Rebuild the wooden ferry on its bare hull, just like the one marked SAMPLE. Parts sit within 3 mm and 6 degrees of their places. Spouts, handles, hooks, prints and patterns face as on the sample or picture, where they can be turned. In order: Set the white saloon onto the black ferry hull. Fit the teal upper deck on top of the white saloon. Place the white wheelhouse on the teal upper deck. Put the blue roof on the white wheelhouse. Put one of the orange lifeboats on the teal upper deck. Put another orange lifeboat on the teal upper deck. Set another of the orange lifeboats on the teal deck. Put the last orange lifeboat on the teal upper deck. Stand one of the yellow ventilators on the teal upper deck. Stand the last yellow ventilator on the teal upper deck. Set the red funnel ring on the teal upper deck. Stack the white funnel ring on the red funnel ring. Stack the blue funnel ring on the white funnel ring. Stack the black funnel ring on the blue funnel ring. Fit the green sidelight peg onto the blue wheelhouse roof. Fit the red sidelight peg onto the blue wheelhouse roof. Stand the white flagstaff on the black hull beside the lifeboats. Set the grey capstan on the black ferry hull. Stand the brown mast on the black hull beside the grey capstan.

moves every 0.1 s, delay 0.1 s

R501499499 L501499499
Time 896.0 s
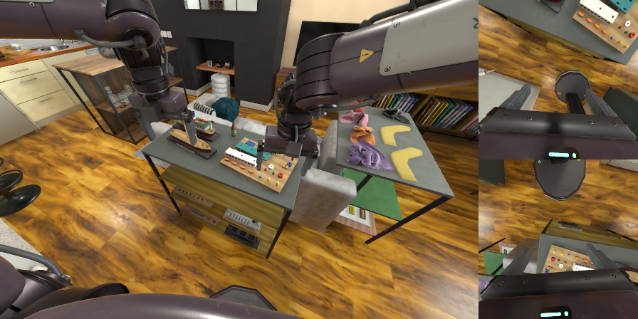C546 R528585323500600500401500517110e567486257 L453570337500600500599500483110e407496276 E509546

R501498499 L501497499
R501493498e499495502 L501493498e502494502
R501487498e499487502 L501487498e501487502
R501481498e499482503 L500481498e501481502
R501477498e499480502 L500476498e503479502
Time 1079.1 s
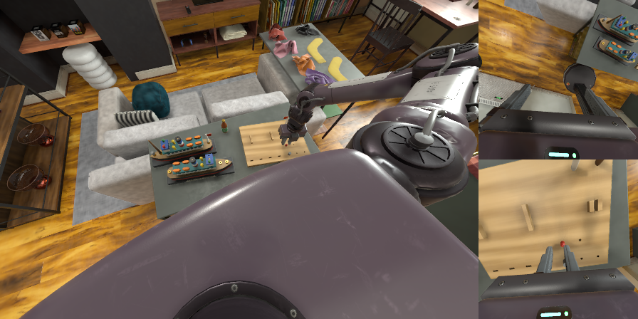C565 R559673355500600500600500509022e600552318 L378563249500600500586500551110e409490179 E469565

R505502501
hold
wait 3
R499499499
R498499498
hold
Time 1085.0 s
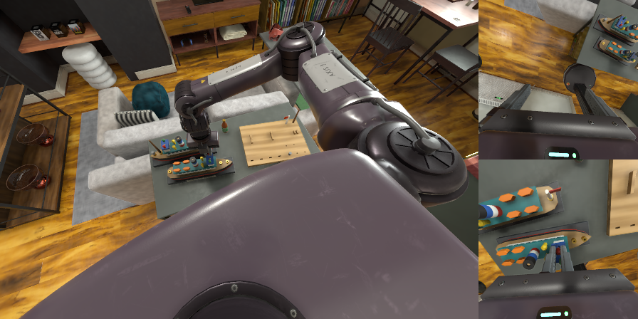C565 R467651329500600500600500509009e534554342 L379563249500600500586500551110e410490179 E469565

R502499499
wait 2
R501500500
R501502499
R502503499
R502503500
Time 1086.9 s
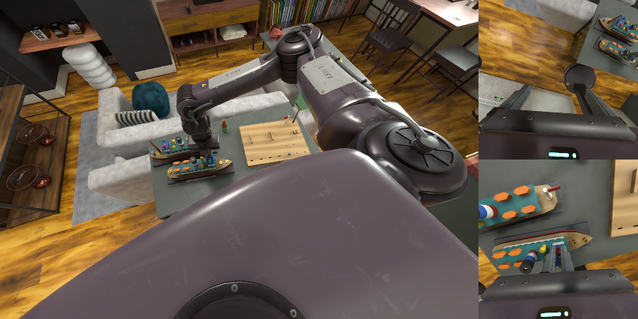C565 R467654329500600500600500509009e533556341 L378563249500600500586500551110e410489179 E469565

R502499499500500501500
hold
hold
R501500500
hold
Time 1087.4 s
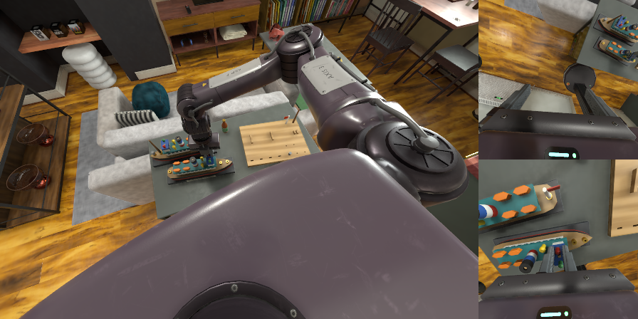C565 R467654329500600500600500509016e534556341 L379562249500600500586500551110e410489179 E469565

hold
hold
R502493499
R502486500500500500506
R505484502500501500500
R509486505500503500500e506487502
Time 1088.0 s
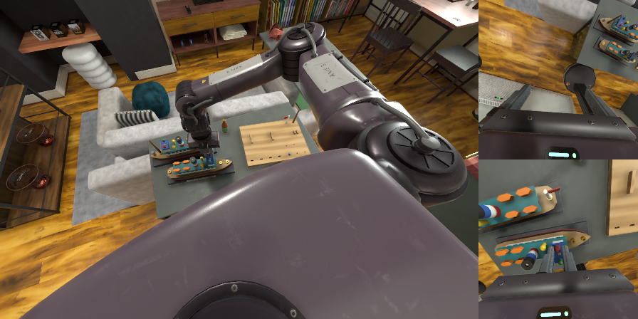C565 R467650329500600500600500509016e535555342 L379562249500600500586500551110e410490179 E469565

R516491509500507500500e510485502
R524496514500510500500e520490502 Le499499503
R533500520500514500500e530496502
R541502525500517500500
R545503528500519500500
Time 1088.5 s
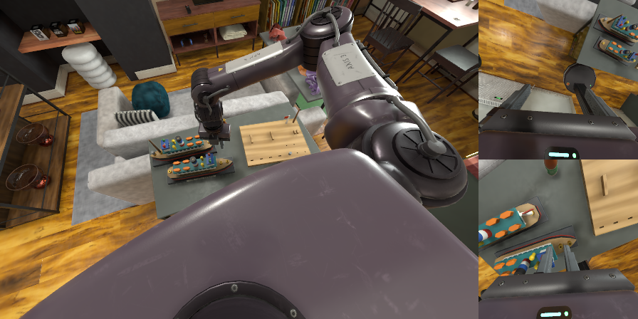C565 R480647337500600500599500489022e545549343 L379562249501600500586500551110e411489179 E469565

R549507530500521500500
R551508531500522500500
R550507531500521500500
R550507531500521500500e533498489
R550507531500521500500e530500488
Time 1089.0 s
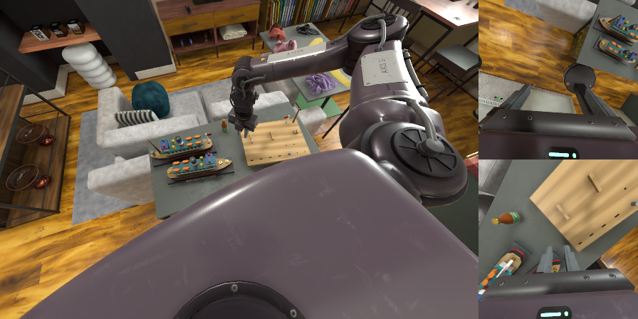C565 R506650354500600499587500452022e569550338 L378562249500600500586500551110e410489179 E469565

R549507531501521499500e527505487
R550507530501521499500e523504488
R550506531500522500500
R549507531500522500500
R549507531501521500500
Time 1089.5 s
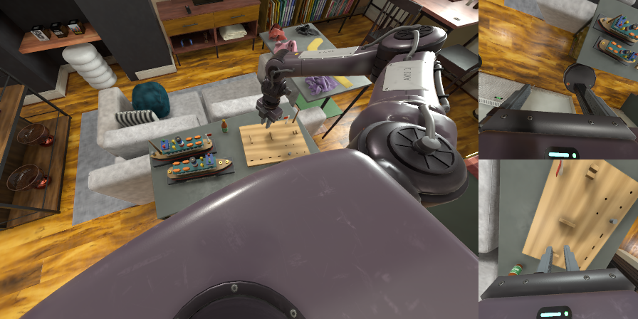C565 R533655371500600499560500420022e584551331 L378563249500600500586500551110e410490179 E469565

R548506530501521500500
R546506528500520499500
R542506525500518499500
R533507520501514500500
R526506516501511500500
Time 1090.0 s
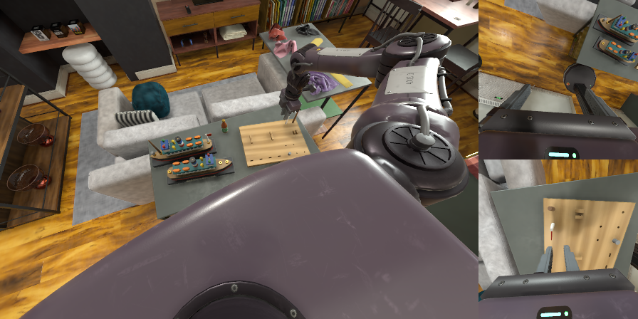C565 R558660387500600499527499404022e587553329 L378562249500600500586500551110e410489179 E469565

R517505510500508500500
R510503505500505500500
R504501501
R501500499
hold
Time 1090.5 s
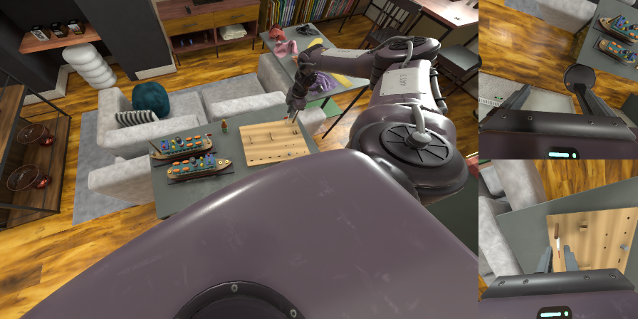C565 R565662391500600499517499401022e585555330 L378562249500600500586500551110e410489179 E469565

hold
hold
hold
R499498499
R498498498
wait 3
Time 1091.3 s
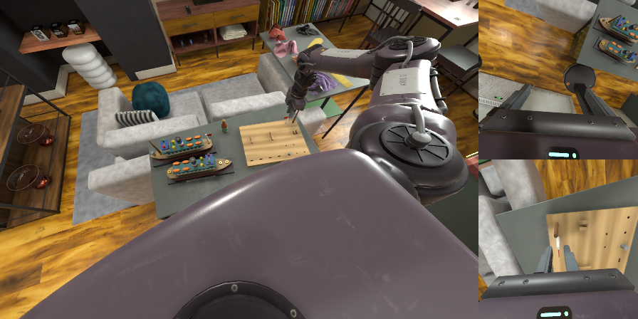C565 R565662391500600499517499401022e585555330 L378562249500600500586500551110e410489179 E469565

R500502498501500499500
R500505498e496499503
R500510499
R499515500
R499521498
R500523498
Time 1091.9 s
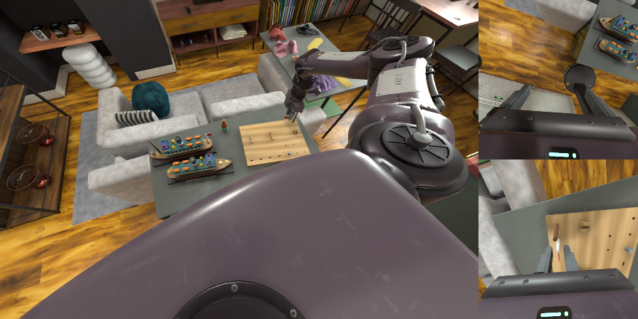C565 R565666391501600500517500401022e583556331 L378562249500600500586500551110e410489179 E469565

R500521499
R500517499
R500511499
R500506499
R500502499
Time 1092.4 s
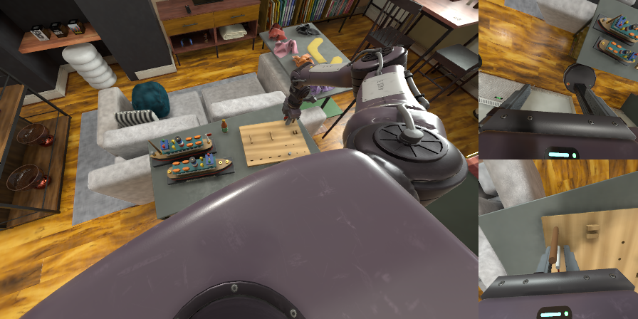C565 R565677391501600500517500401022e578562332 L378562249500600500586500551110e410489179 E469565

R500500498
hold
R500499499500500500478
hold
hold
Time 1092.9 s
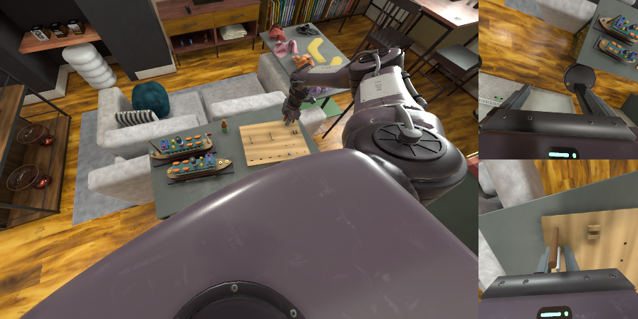C565 R565678391501600500517500401022e578563333 L378562249500600500586500551110e410489179 E469565

hold
hold
hold
hold
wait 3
R500494498
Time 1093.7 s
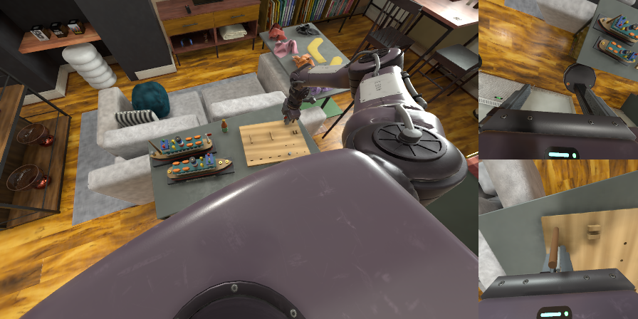C565 R565678391501600500517500401008e578563333 L378562249500600500586500551110e410489179 E469565

R499489498
R496486497
R491484494
R483482490
R475480485
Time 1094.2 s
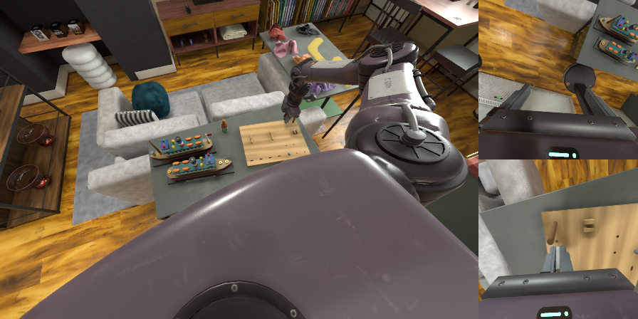C565 R562672389501600500517500401008e581559331 L378562249500600500586500551110e410489179 E469565

R466480480
R457480477
R451480473e495493504
R447480471e492493505
R446480470e485496509
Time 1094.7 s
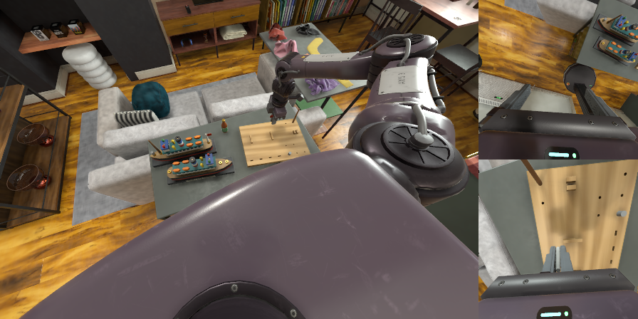C565 R539661378501600501517500401008e584555331 L378562249500600500586500551110e410489179 E469565

R446480470
R446481470
R446481470499499501500
R446481469
R446481469e464497513
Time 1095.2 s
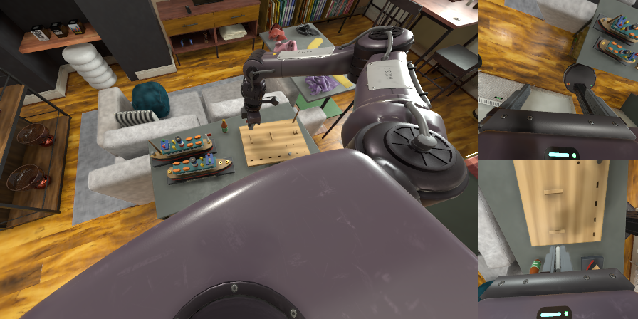C565 R506650360500600500518500402008e571554337 L378562249500600500586500551110e410489179 E469565

R446481470e455488514
R446480471e451480512
R447482471e448480508 Le499499503
R446484470e444476503
R447487470500500500500e442479498
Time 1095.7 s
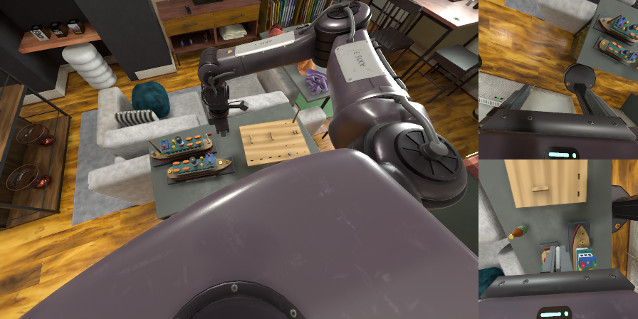C565 R480641346500600500518500402008e551547342 L379562249500600500586500551110e410489179 E469565

R447489471e442485493
R447495471e442491488
R447500471e444498484
R448505471
R448510471
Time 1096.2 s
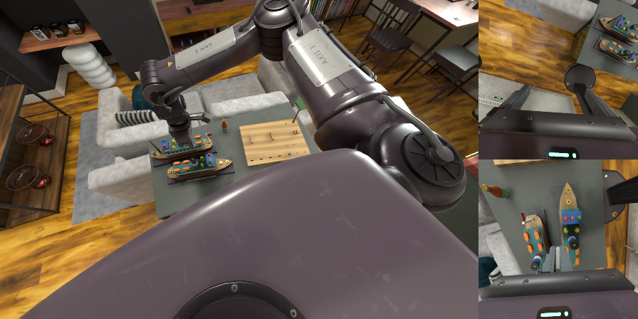C565 R449638331501600500518500402008e520539338 L379562249500600500586500551110e411489179 E469565

R451517473
R456523475
R464532480
R473539485
R483537490
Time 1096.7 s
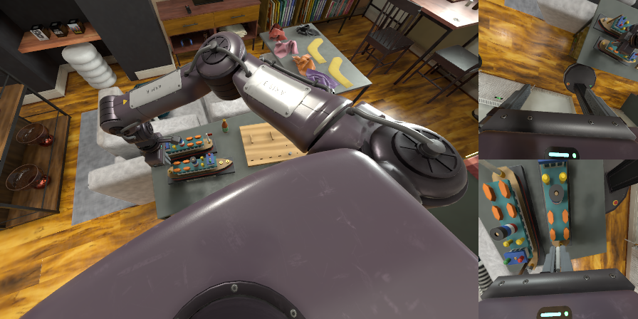C565 R425651318501600499518499402008e494550323 L379562249500600500586500551110e411489179 E469565

R491530494
R498518498
R502508500
hold
R502500500
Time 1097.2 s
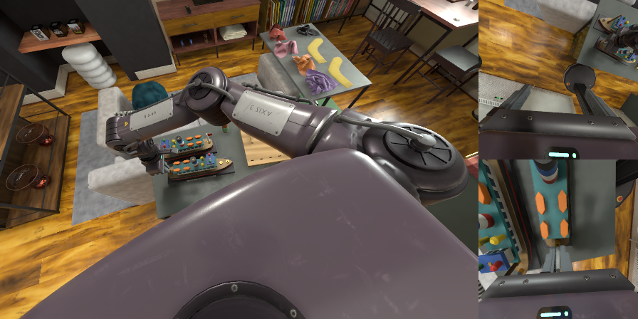C565 R421663316501600500518500402008e487560314 L379562249500600500586500551110e411489179 E469565

hold
hold
hold
hold
R503499500
R504499501
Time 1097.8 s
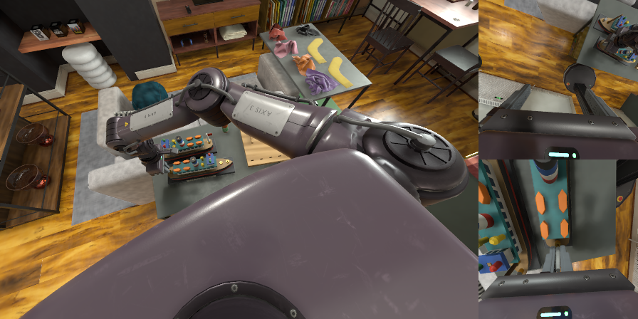C565 R421663316501600500518500402008e487560314 L379562249500600500586500551110e411489179 E469565

R504499500
hold
hold
hold
R502500500501499500500
R502502500
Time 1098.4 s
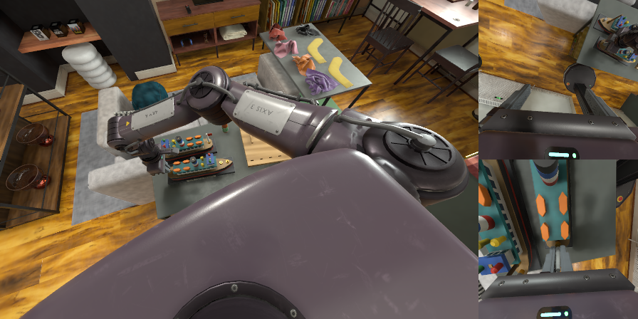C565 R421663316501600500518500402008e488560314 L379562249500600500586500551110e411489179 E469565

R501503500
R501503500
R502503500
R502505499
R502506499
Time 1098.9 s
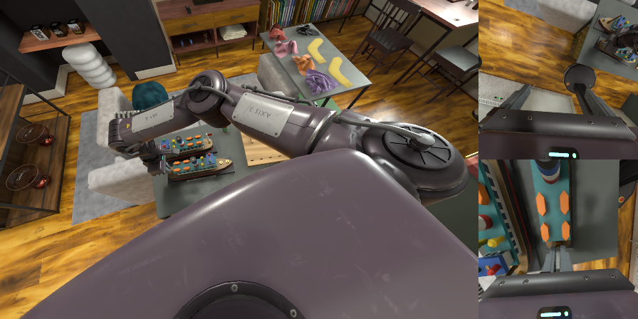C565 R421665316501600501519500402008e487561313 L379562249500600500586500551110e411489179 E469565

R502505500
R502504500
hold
hold
R502501500
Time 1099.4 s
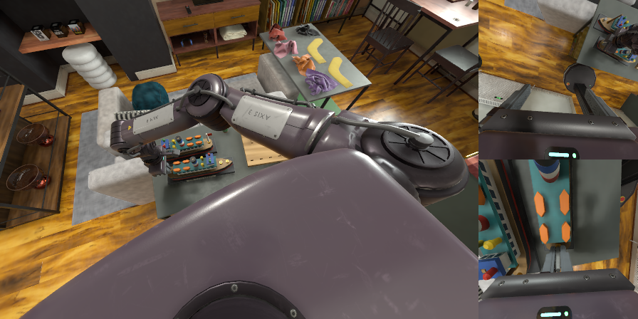C565 R421667317501600501519500402008e486563313 L379562249500600500586500551110e411489180 E469565

R502500500500500500510
R502499500500500500509
hold
hold
R502499499
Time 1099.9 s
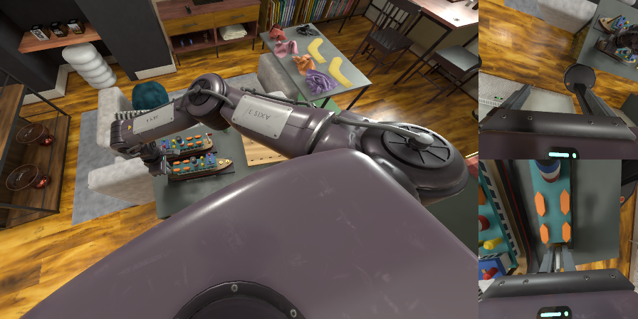C565 R421666316501600500519500402018e487562312 L379562249500600500586500551110e411489179 E469565

hold
hold
hold
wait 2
R502492499500500500509
R502485499
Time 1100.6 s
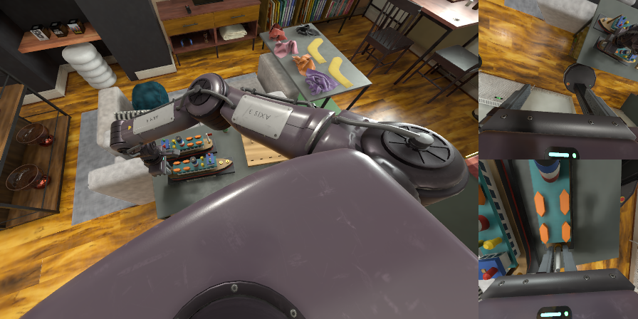C565 R421666316501600500519500402017e487562312 L379562249500600500586500551110e411489179 E469565

R502478500
R503472500
R507470500
R512471501
R519476503e516483518
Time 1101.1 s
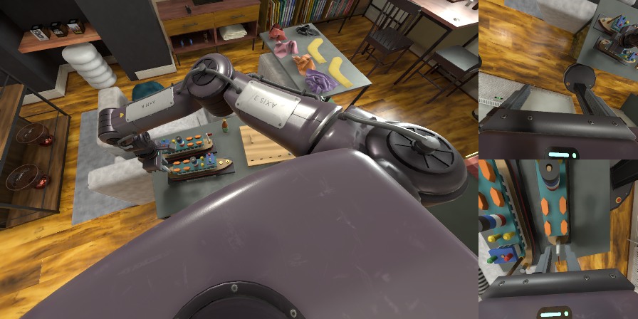C565 R422654316501600501519501402026e490555318 L379562249500600500586500551110e411489179 E469565

R528481505e523485522
R539487507e532487526
R548492509
R555495510
R558497510
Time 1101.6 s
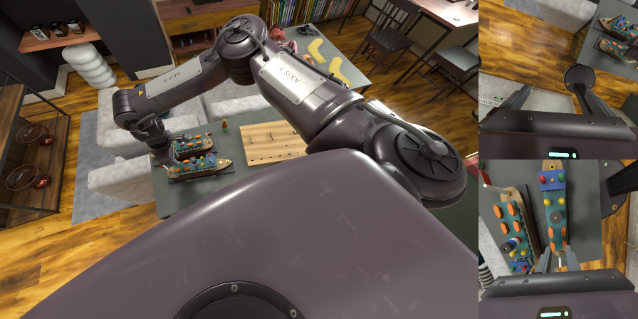C565 R439645319501600501519501402026e506547332 L379562249500600500586500551110e411489179 E469565

R560501510
R560504510e551497516
R560506510e552495512
R560507511
R559510511
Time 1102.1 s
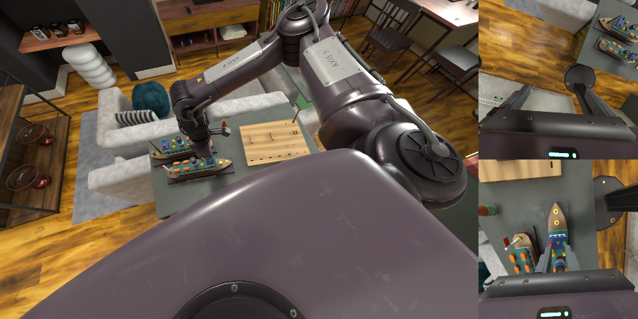C565 R471647325500600501519500402026e535545342 L379563249500600500586500551110e410489179 E469565

R559513511
R560515511
R560516511e554503490
R559517511e555505485
R558517511e556511478
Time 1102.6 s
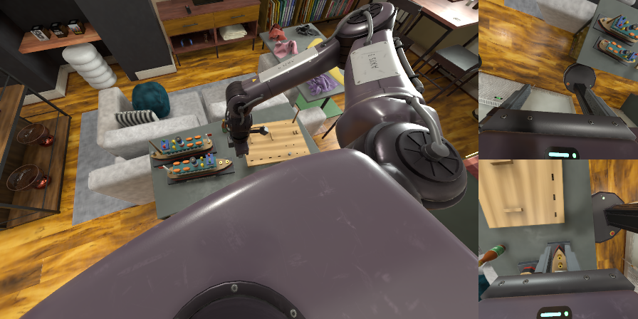C565 R503654331501600500519500402026e566547340 L378563249500600500586500551110e410489179 E469565

R559517510500500500500e555509473
R559517511e551509468
R559517512e544506467
R559517511500500500500e534501469
R554516510e528499472
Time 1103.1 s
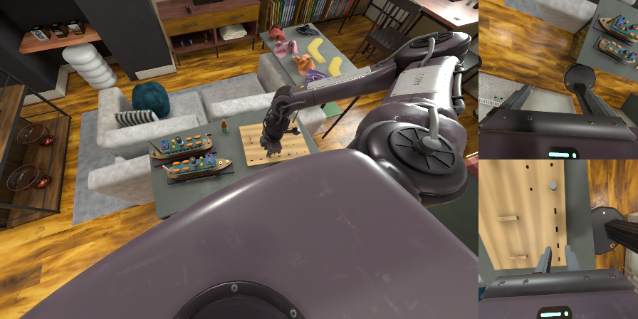C565 R535664337500600500519500402026e594551324 L378562249500600500586500551110e410489179 E469565

R549515509
R541513507
R531511505
R521509503
R512506502
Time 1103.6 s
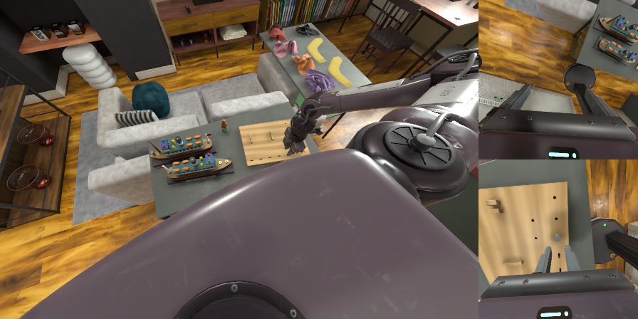C565 R560672342500600500519500402026e605551312 L378562249500600500586500551110e410489180 E469565

R505503500
hold
hold
R500499499
hold
hold
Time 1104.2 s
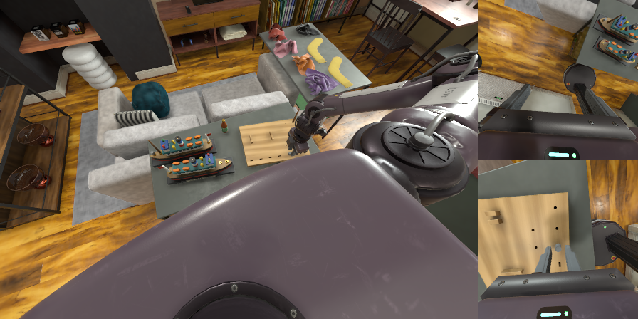C565 R563674343500600500519500402026e605551311 L378562249500600500586500551110e410489180 E469565

R499499499
R498500499
R498500499
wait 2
R500502498
R500505498
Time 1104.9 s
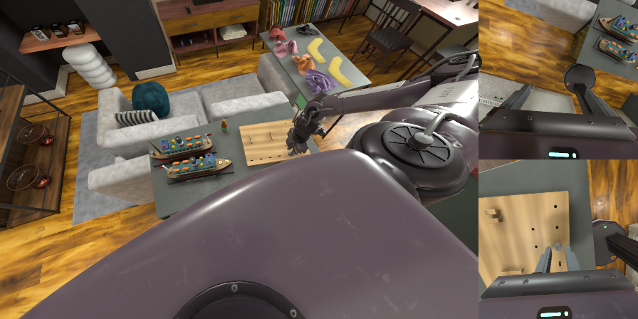C565 R562674343500600500519500402026e605551312 L378562249500600500586500551110e410489179 E469565

R500508499
R500509499
R500508499
R500505499
R500502499
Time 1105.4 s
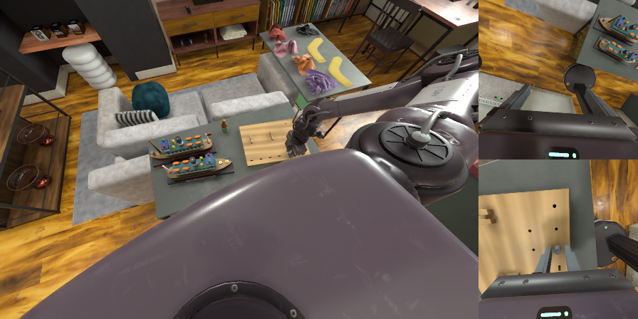C565 R562678342500600500519500402026e603552314 L378562249500600500586500551110e410489179 E469565

hold
hold
R500499499500501500474
hold
hold
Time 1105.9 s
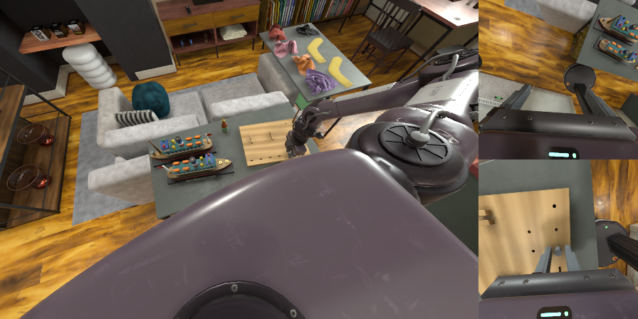C565 R563679343500600500518500402026e603552315 L378562249500600500586500551110e410489180 E469565

hold
hold
hold
hold
hold
R500494499
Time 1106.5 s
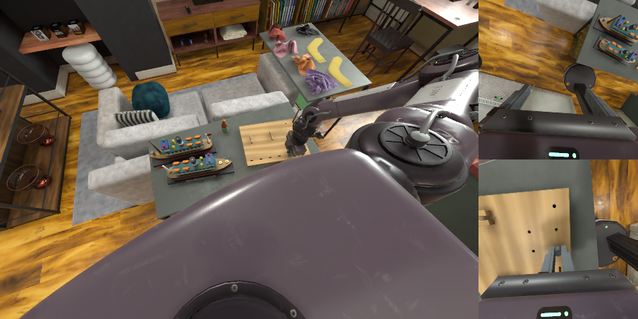C565 R563679343500600500518500402011e603552315 L378562249500600500586500551110e410489180 E469565

R499489499
R496487498
R491487497
R482487496
R473488494
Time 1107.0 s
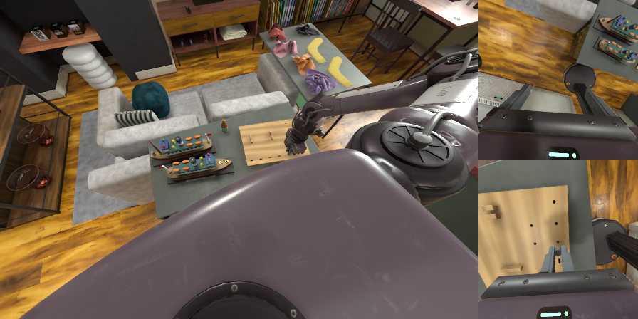C565 R559673342500600500518500402011e604551313 L378562249500600500586500551110e410489180 E469565

R462488492
R454488491
R447488489
R443488488500499500500
R442489487
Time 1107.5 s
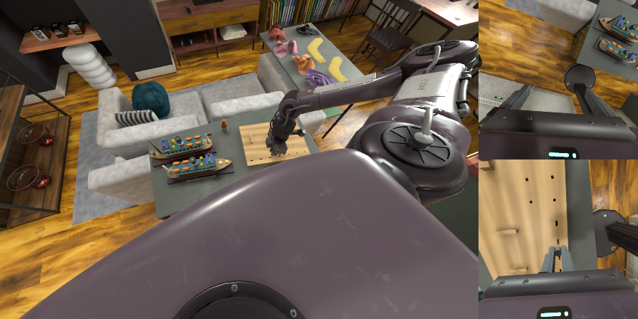C565 R535667338500600500518500402011e596553322 L378562249500600500586500551110e410489180 E469565

R441489487
R442491487
R443493488
R446496488500500501500
R451498489e452505513
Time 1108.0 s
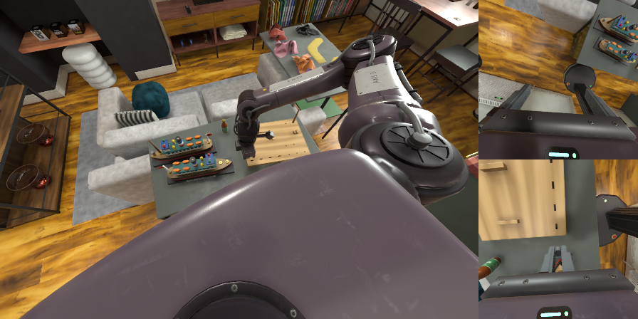C565 R503662332500600500519500402011e571558337 L378562249500600500586500551110e410489179 E469565

R461500491e458505508
R470501494
R480502495
R489502497
R496503499
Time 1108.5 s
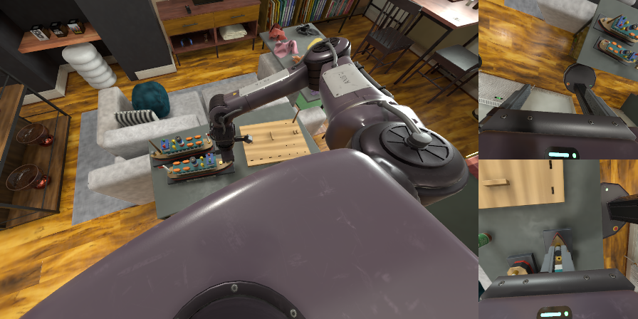C565 R485663328500600500519500402011e551562341 L379562249500600500586500551110e411489179 E469565

R500503500
hold
hold
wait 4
R502499500
hold
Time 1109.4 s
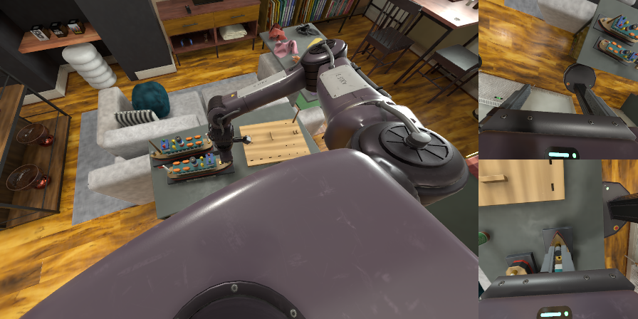C565 R485664328500600500519500402011e550562341 L378562249500600500586500551110e410489179 E469565

hold
hold
R501501499499500500500
R501503499
R501503500
R501503500
